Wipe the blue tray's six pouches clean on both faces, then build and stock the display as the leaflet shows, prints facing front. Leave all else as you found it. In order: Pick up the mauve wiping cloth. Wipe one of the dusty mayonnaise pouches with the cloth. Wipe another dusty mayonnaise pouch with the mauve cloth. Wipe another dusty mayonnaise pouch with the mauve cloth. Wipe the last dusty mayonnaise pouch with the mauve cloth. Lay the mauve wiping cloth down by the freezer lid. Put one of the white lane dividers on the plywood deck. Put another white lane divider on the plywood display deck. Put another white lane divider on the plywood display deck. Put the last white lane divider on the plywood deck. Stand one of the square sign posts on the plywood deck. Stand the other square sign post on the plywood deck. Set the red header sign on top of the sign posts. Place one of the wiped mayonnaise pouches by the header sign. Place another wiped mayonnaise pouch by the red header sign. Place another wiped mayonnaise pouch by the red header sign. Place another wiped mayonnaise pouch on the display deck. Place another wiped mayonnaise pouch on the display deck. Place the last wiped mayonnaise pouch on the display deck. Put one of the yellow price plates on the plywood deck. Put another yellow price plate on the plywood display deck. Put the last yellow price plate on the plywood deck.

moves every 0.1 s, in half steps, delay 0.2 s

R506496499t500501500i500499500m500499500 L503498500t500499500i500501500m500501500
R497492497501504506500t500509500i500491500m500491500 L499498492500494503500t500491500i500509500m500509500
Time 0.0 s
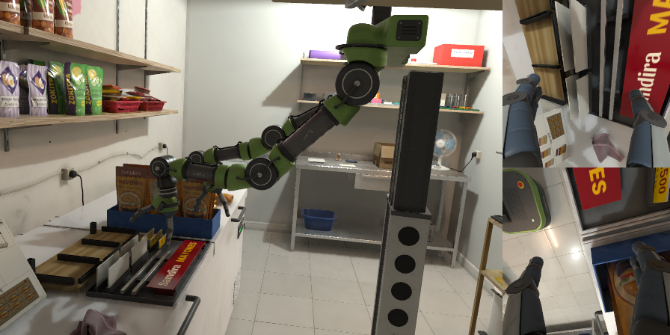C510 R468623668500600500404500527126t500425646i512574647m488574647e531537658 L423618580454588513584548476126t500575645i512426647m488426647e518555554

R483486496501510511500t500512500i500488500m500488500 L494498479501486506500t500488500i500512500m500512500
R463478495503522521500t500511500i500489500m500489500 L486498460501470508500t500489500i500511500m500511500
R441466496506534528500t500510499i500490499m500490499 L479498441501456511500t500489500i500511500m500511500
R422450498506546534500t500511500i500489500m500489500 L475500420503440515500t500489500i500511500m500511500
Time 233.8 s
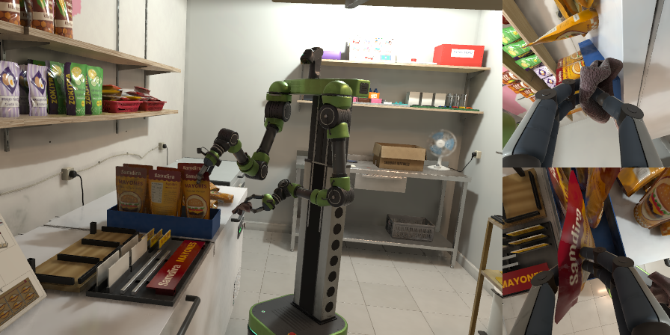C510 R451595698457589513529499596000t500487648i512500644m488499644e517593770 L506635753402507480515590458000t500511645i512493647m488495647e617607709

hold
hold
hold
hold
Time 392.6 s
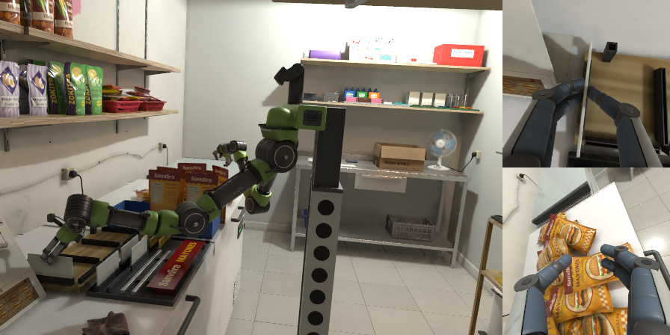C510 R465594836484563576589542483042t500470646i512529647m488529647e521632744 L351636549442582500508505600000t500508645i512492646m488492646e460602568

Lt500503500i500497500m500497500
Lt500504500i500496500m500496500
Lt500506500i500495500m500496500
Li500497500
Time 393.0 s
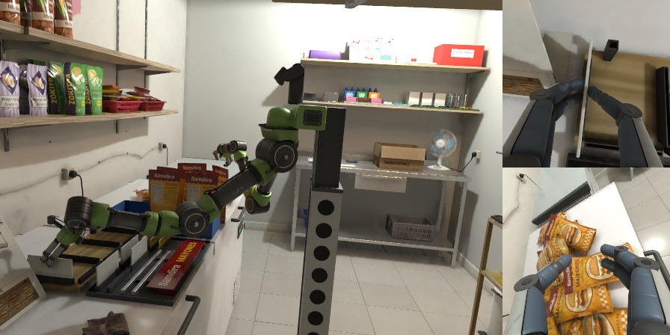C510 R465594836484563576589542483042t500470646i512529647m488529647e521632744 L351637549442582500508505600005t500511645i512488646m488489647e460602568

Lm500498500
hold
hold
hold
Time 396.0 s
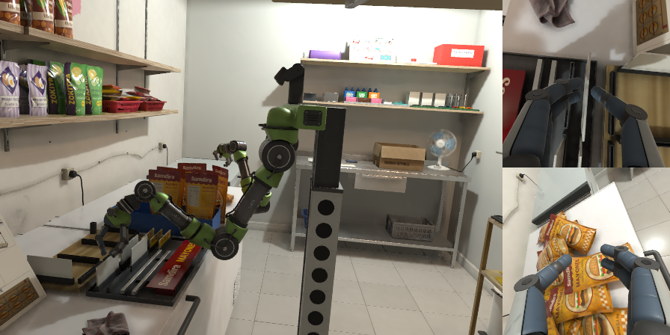C510 R465594836484563576589542483042t500470646i512529647m488529647e521632744 L393632562493582443401500512013t500516645i512485646m488485647e487632597

hold
L503500497
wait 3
L500516497
L498532499
L498544499502500501500
L498542499
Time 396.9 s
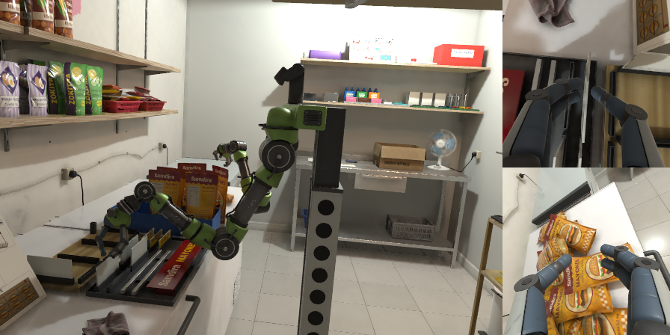C510 R465594836484563576589542483042t500470646i512529647m488529647e521632744 L393634562493582443401500512013t500516645i512485646m488485647e488632597

L498530499
hold
L501504498
Lt500497501i500503501m500504500
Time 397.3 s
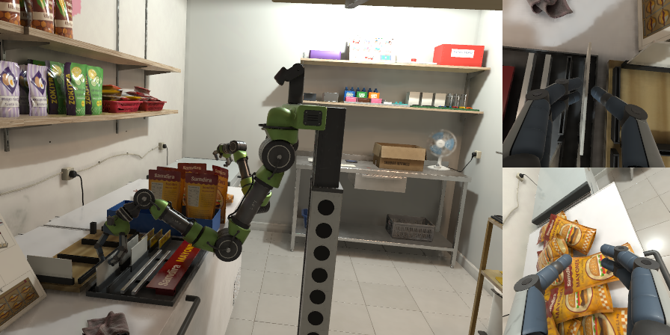C510 R465594836484563576589542483042t500470646i512529647m488529647e521632744 L392640562493582443401500512013t500516645i512485646m488485647e490633597

Lt500496501i500504501m500505500
Li500504500m500505500
Lt500495500i500506500m500505500
Lt500494500i500506500m500505500
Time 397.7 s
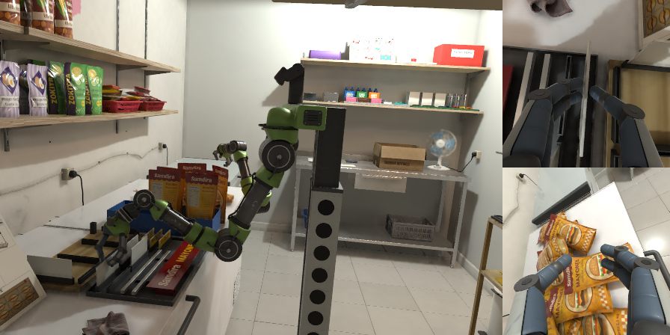C510 R465594836484563576589542483042t500470646i512529647m488529647e521632744 L392640562493582443401500512007t500512646i512488647m488489647e491633597

Lt500494500m500501500
Lt500496498i500503498m500504498
Lt500488493i500509495m500510495
Lt500481489i500516492m500517492
Lt500480488i500517491m500518491
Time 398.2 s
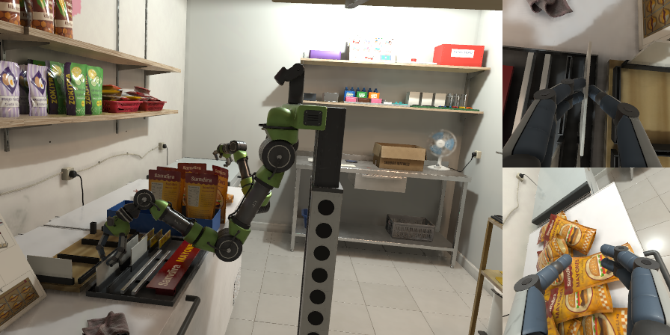C510 R465594836484563576589542483042t500470646i512529647m488529647e521632744 L393640562493582443401500512000t500508646i512492647m488491647e491633597

hold
Li500517492
hold
L501484498m500517492
L501460498
L501428498
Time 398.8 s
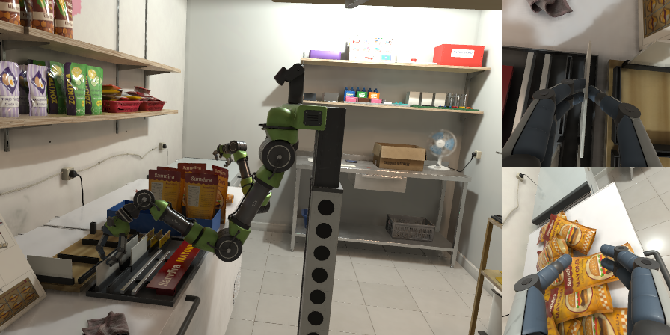C510 R465594836484563576589542483042t500470646i512529647m488529647e521632744 L393640562493582443401500512000t500507644i512492646m488492646e490633597

L501398498
L497380503500506500500
L490374510498516499500
L476392519500532497500
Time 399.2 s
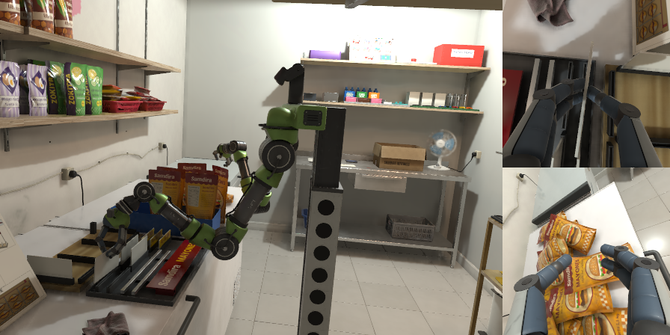C510 R465594836484563576589542483042t500470646i512529647m488529647e521632744 L392628562493582443401500512000t500507644i512492646m488492646e484630597

L462426531499550494500
L451460537499564494500
L444482542499570494500
L443492544499574494500
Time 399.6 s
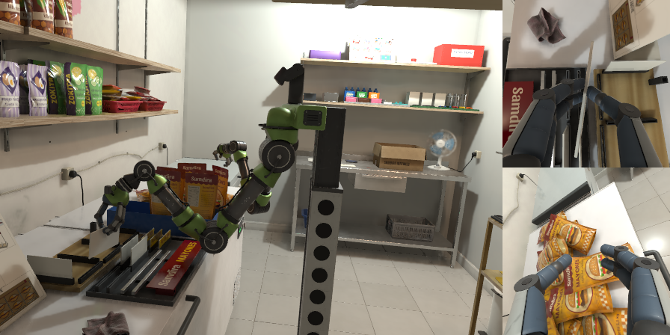C510 R465594836484563576589542483042t500470646i512529647m488529647e521632744 L388611565483582445405502532000t500507644i512492646m488492646e475625596

L442492543501574496500
L442494543501574496500
L442494543501574496500
L442494543499576494500
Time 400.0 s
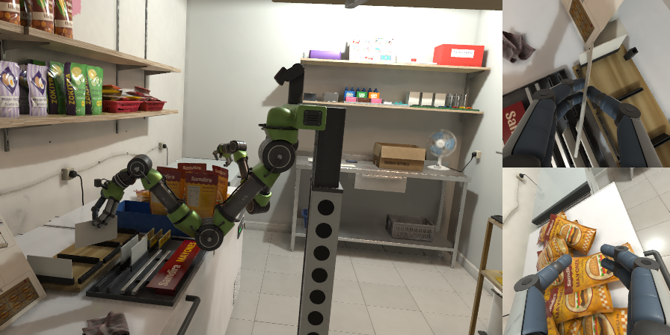C510 R465594836484563576589542483042t500470646i512529647m488529647e521632744 L377610573465583456427505568000t500507644i512492646m488492646e471621593

L442492543499576494500
L440494541501574496500
L440494544501574496500
L444506539501568496500
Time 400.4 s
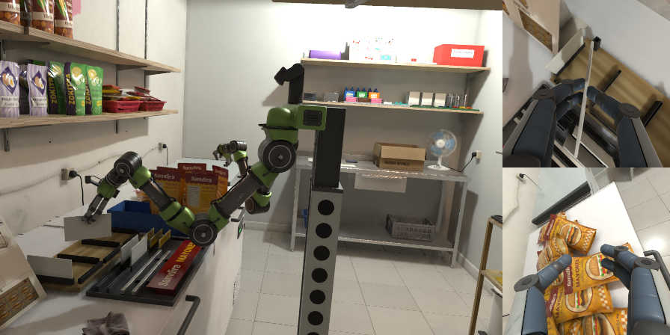C510 R465594836484563576589542483042t500470646i512529647m488529647e521632744 L367609581453584473462508592000t500507644i512492646m488492646e464615590

L454528534501560496500t500482490i500518491
L468554523500544497500
L483576514
L493580505
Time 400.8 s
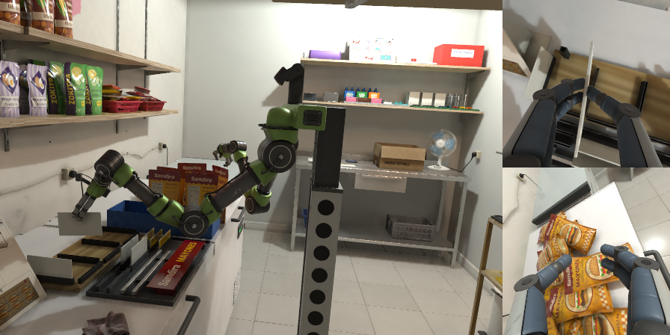C510 R465594836484563576589542483042t500470646i512529647m488529647e521632744 L357612588449585492499509600000t500507644i512492646m488492646e458608587

L499574502
L503556500
hold
hold
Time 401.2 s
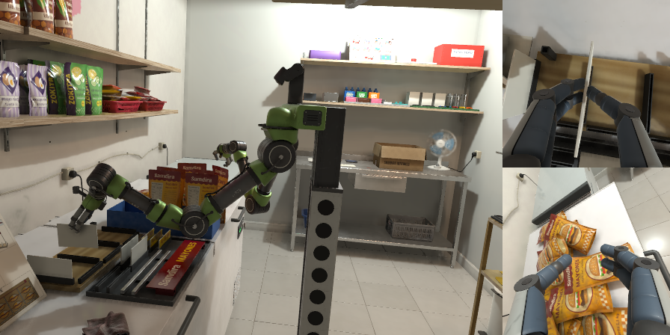C510 R465594836484563576589542483042t500470646i512529647m488529647e521632744 L355625589448586496507509599000t500507644i512492646m488492646e461611588

hold
hold
hold
L503510500
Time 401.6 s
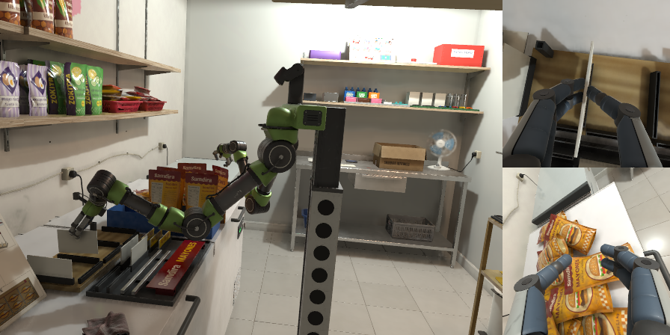C510 R465594836484563576589542483042t500470646i512529647m488529647e521632744 L355627589448585496506509599000t500507644i512492646m488492646e462612588

L503520500
L499522502
L494514501
L497508500
L501504498502500504500
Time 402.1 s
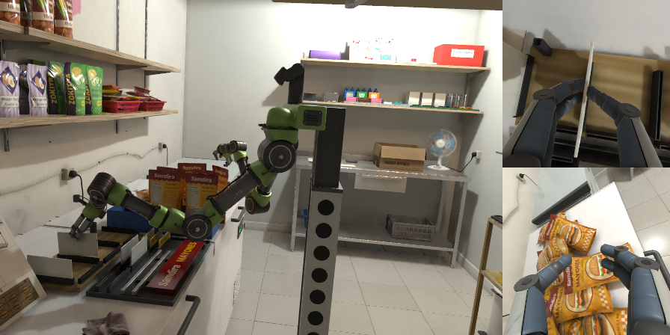C510 R465594836484563576589542483042t500470646i512529647m488529647e521632744 L355630590448586496506509599000t500507644i512492646m488492646e462613588

L506504499501502506500
L507504498501500508500
L507504498t500483491m500518491
L510506498502500507500
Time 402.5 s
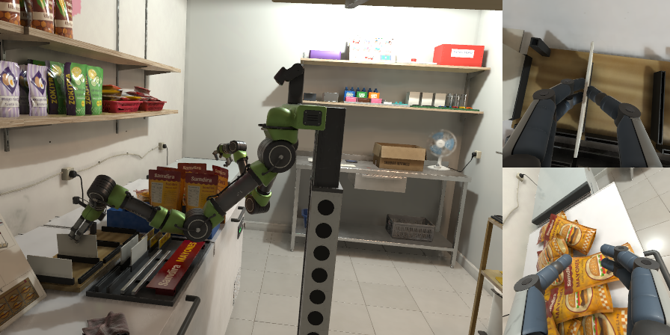C510 R465594836484563576589542483042t500470646i512529647m488529647e521632744 L355631590447585496507508599000t500507644i512492646m488492646e464614588

L507506498501500506500
L508508499501500506500
hold
hold
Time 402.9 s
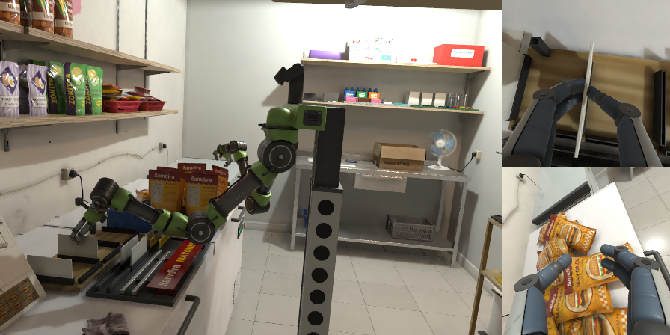C510 R465594836484563576589542483042t500470646i512529647m488529647e521632744 L356633589444583497506508599000t500507644i512492646m488492646e466616589

hold
L501512498
L501522498t500487494i500514493m500514494
L501522498t500495498i500505498m500505498
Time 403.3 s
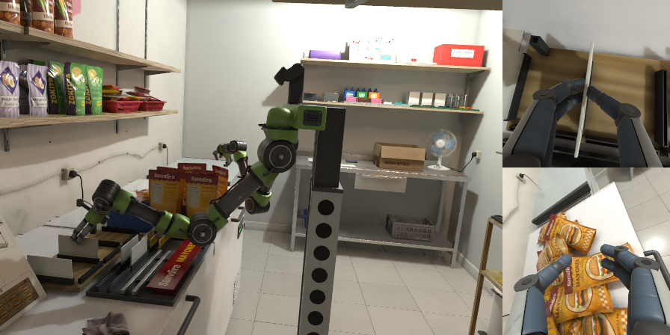C510 R465594836484563576589542483042t500470646i512529647m488529647e521632744 L356633590443582497506508599000t500507644i512492646m488492646e467617589

Lt500501500i500499500m500499500
Lt500502500i500498500m500498500
Lt500503500i500497500m500497500
L503502500t500504500i500496500m500496500
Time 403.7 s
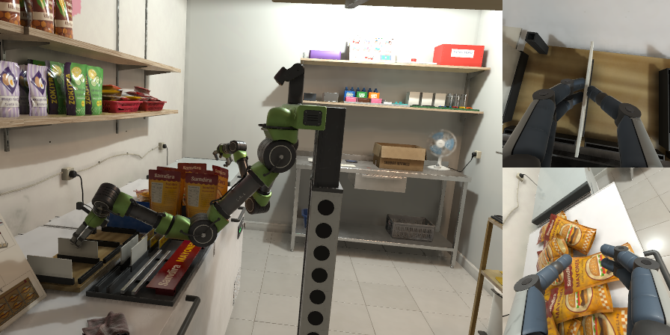C510 R465594836484563576589542483042t500470646i512529647m488529647e521632744 L356636589443582497506508599001t500509645i512491647m488491647e467617589

Lt500506500i500495500m500495500
hold
Lt500503501m500498500
hold
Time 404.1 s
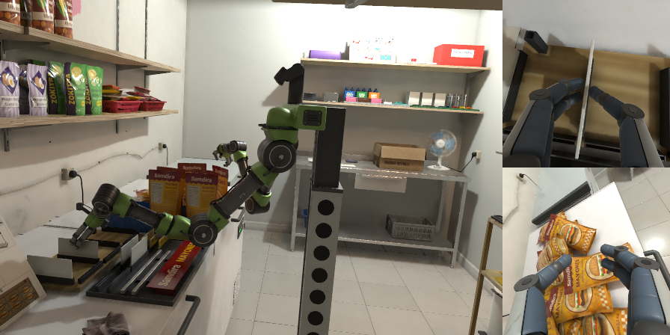C510 R465594836484563576589542483042t500470646i512529647m488529647e521632744 L356637589443582497506508599010t500514645i512487647m488487646e468618589

hold
hold
L503470500
L507442501500496500500
L529428506502476501500
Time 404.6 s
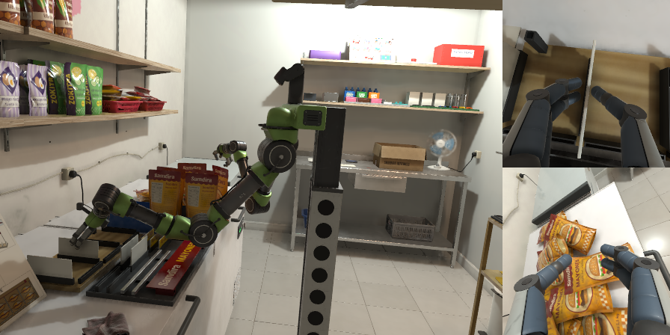C510 R465594836484563576589542483042t500470646i512529647m488529647e521632744 L356636590443582497506508599014t500516646i512485647m488485646e467618589

L555434515502456501500
L577456522503436503500
L589474527503426505500
L594488528503422505500
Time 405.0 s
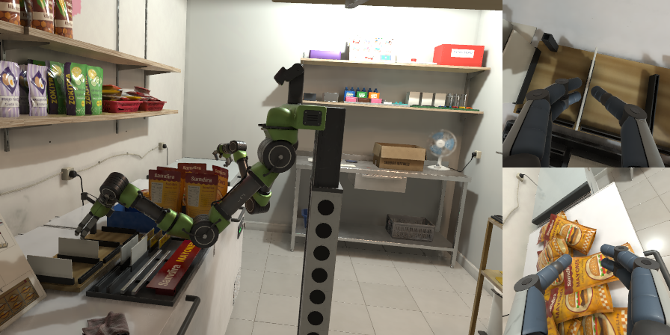C510 R465594836484563576589542483042t500470646i512529647m488529647e521632744 L363625591444582486486508599014t500516646i512485647m488485646e471621592

L595494526505420504500
L593496525505420504500
L593496525503420503500
L593496525503420503500
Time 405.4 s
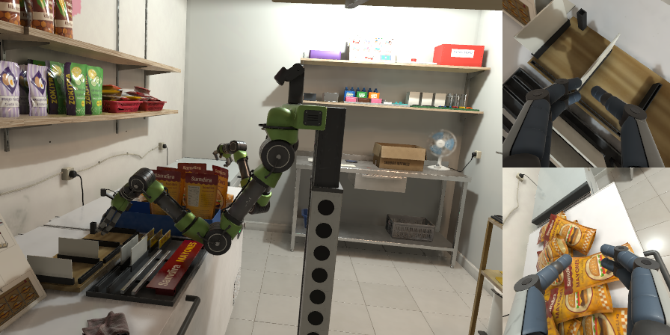C510 R465594836484563576589542483042t500470646i512529647m488529647e521632744 L379624595454581464444505583014t500516646i512485647m488485646e483630601

L593496525503420503500
L593496525503418503500
L589500524503420503500
L580510519502428504500
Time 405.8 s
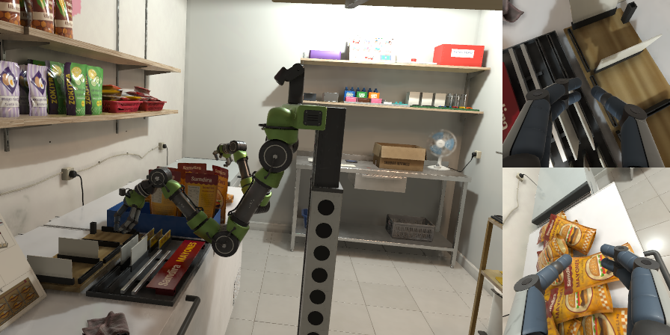C510 R465594836484563576589542483042t500470646i512529647m488529647e521632744 L395624599473582449413502549014t500516646i512485647m488485646e490633608

L567526516502442504500
L544542510502462501500
L525548505
L508536499
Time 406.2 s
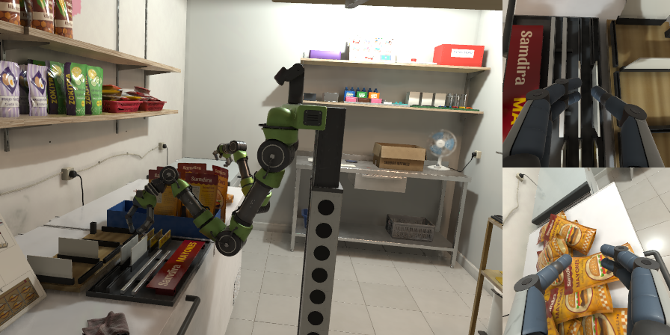C510 R465594836484563576589542483042t500470646i512529647m488529647e521632744 L407627603491582444401500516014t500516646i512485647m488485646e494634611

L504520498500498500500
hold
hold
hold
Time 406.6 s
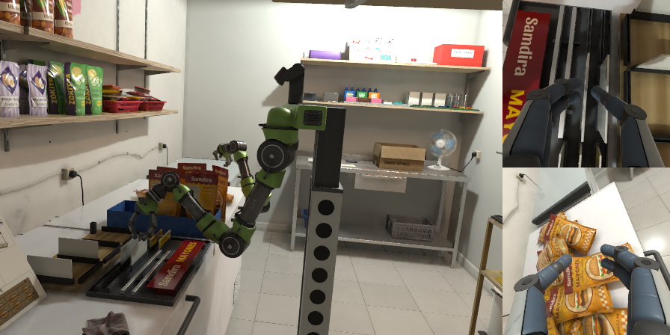C510 R465594836484563576589542483042t500470646i512529647m488529647e521632744 L408632603493582443401500513014t500516646i512485647m488485646e497635611

L501516498
L500532497
L500544497
L503542497
L503530497
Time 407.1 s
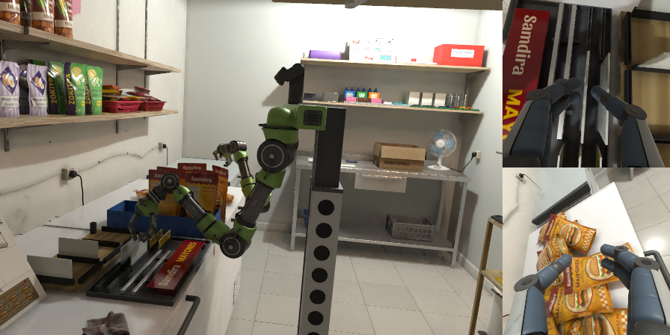C510 R465594836484563576589542483042t500470646i512529647m488529647e521632744 L407635603493582443401500513014t500516646i512485647m488485646e499636610

L501516498
hold
Lt500496500i500504500m500504500
Lt500495500i500505500m500505500
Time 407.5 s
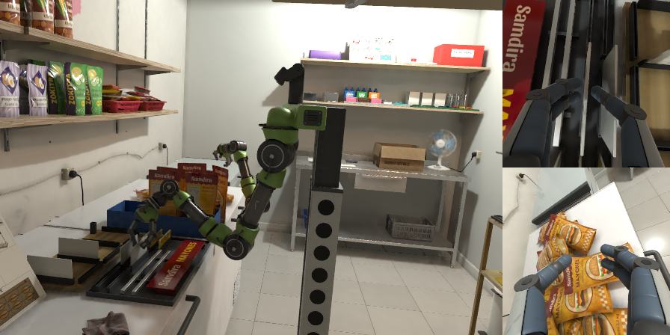C510 R465594836484563576589542483042t500470646i512529647m488529647e521632744 L407639603493582443401500513013t500515645i512485647m488485646e501637610

Lt500495500i500505500
Lt500495500i500505500m500505500
Lt500495500i500505500m500505500
Lt500499500i500505500m500505500
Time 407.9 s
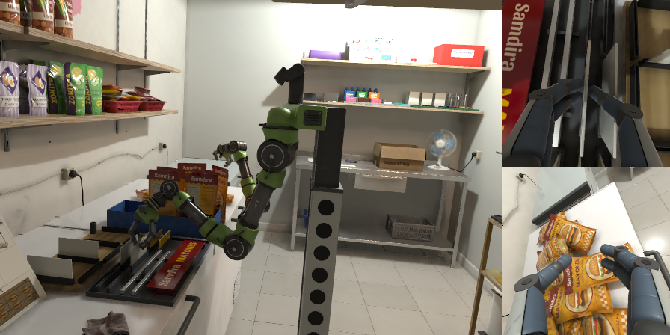C510 R465594836484563576589542483042t500470646i512529647m488529647e521632744 L407640603493582443401500513004t500510645i512489647m488490647e501637610

Lt500495497i500504498m500504498
Lt500487493i500509495m500509495
Lt500479488i500514492m500514492
Lt500479488i500516492m500516492
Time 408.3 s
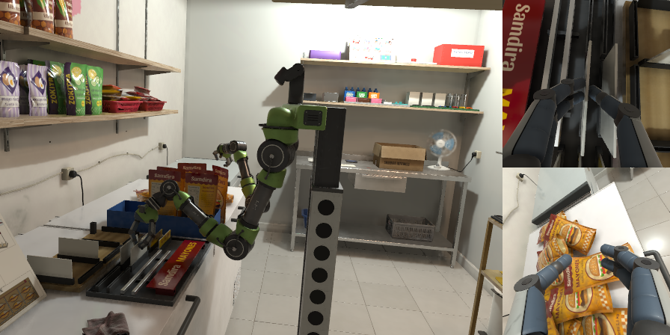C510 R465594836484563576589542483042t500470646i512529647m488529647e521632744 L407640603493582443401500513000t500509646i512492647m488492647e501637610

hold
hold
L503472497
L501444498
L501408498
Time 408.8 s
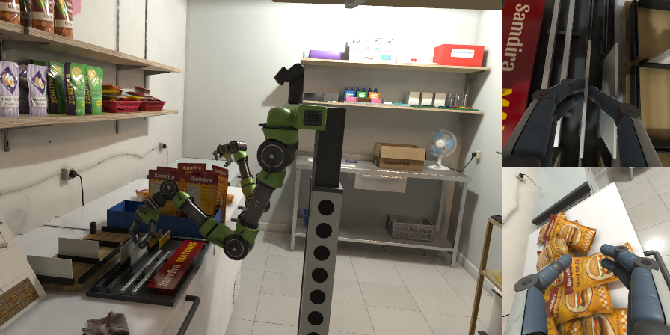C510 R465594836484563576589542483042t500470646i512529647m488529647e521632744 L407640603493582443401500513000t500507644i512492646m488492646e500637610

L500386500
L491374505498510499500
L479380513498522499500
L460410524498542496500
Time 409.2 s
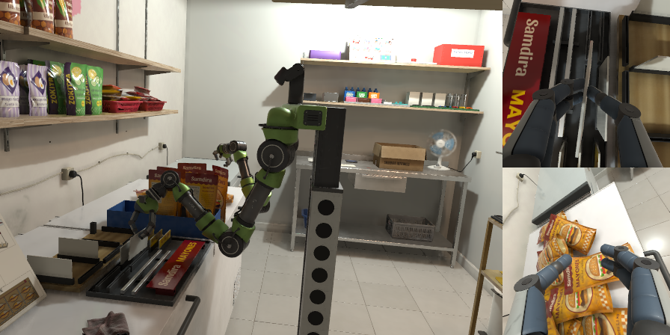C510 R465594836484563576589542483042t500470646i512529647m488529647e521632744 L407625603492582443401500513000t500507644i512492646m488492646e491633613

L442446533499558494500
L431474539499568494500
L427488541499572494500
L426492543499574494500
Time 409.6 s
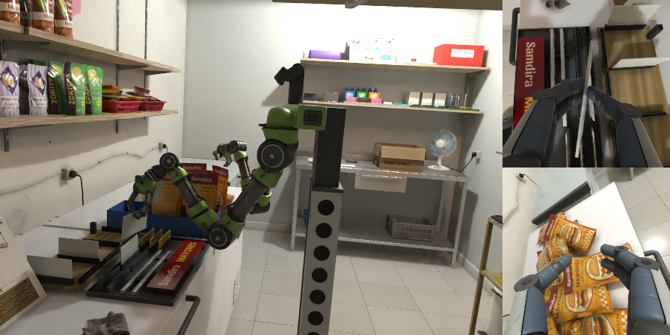C510 R465594836484563576589542483042t500470646i512529647m488529647e521632744 L400611607481582446407503537000t500507644i512492646m488492646e482628614

L423494543499574494500
L424494541501576496500
L424494541501576496500
L423494540502576494500t500481490i500516492m500516492
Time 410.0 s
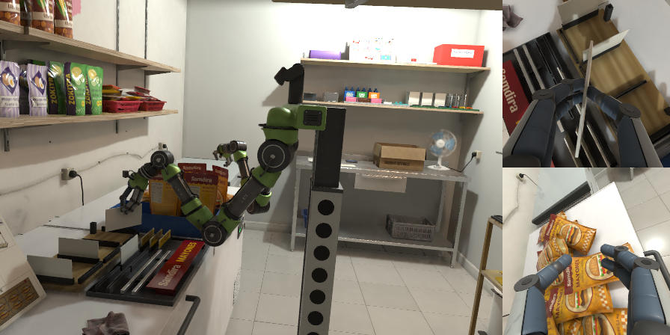C510 R465594836484563576589542483042t500470646i512529647m488529647e521632744 L386610615463582457430507571000t500507644i512492646m488492646e476624613

L423494540502574494500
L423496540502574494500
L426500540501572496500
L435518535501564496500
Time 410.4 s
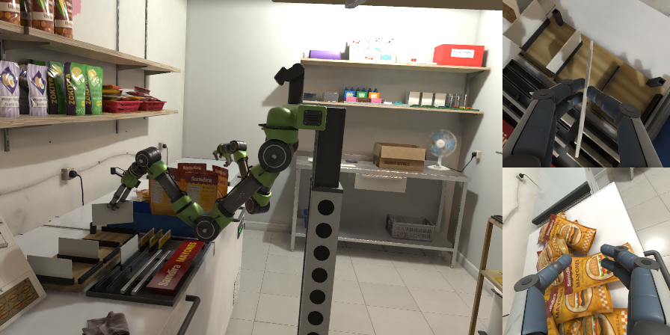C510 R465594836484563576589542483042t500470646i512529647m488529647e521632744 L373609623452584475467508594000t500507644i512492646m488492646e467618610

L447542526501552496500
L468566517501534498500
L484580507500518500500
L496578502
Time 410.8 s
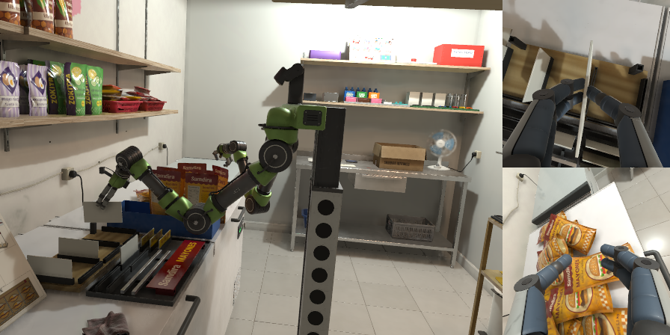C510 R465594836484563576589542483042t500470646i512529647m488529647e521632744 L362613629449586493502509600000t500507644i512492646m488492646e461613608

L501568498
L503544497
hold
hold
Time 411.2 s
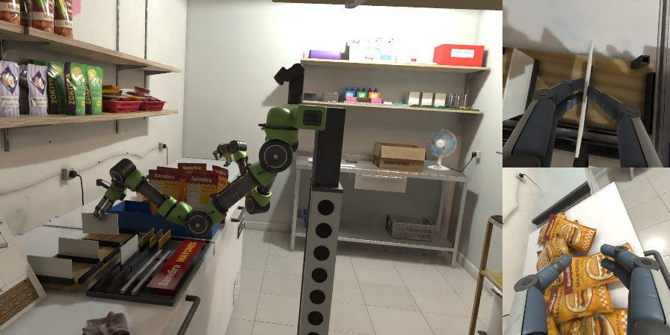C510 R465594836484563576589542483042t500470646i512529647m488529647e521632744 L360626630448586496507509599000t500507644i512492646m488492646e465616607

hold
hold
L503506500503500500500
L503516500
L500518500
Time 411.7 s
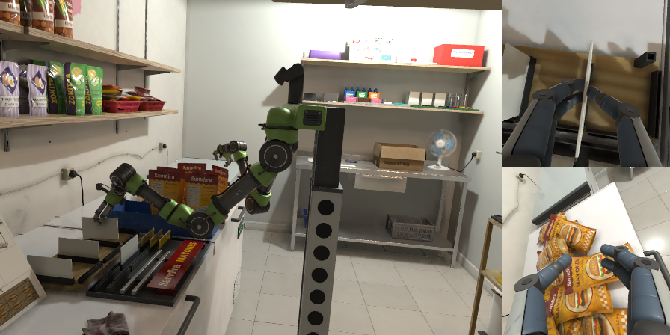C510 R465594836484563576589542483042t500470646i512529647m488529647e521632744 L360628630448585496507509599000t500507644i512492646m488492646e466617607

L496514499
L498508499500502503500
L501506498501502506500
L507504498501500506500t500482491m500517492
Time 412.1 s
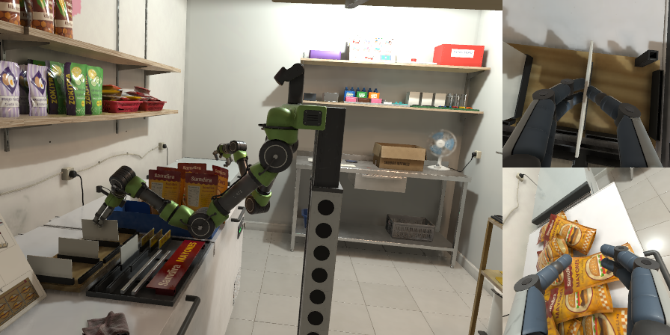C510 R465594836484563576589542483042t500470646i512529647m488529647e521632744 L360631630448586497507508599000t500507644i512492646m488492646e466617607

L507504498501500506500
L507504498502500507500
L507504498502500507500
L508506496502500507500
